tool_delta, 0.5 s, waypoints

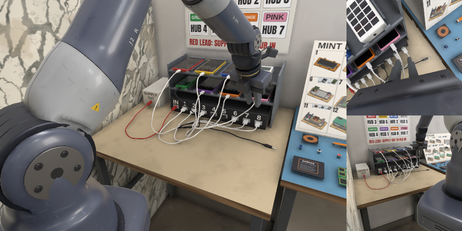R 236 338 665, 29 92 28, 66 2 -75, 20. Base. Camera 471, -3 49 87, 100 7 0

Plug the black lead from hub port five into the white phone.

R470541495476497559500 B500500500
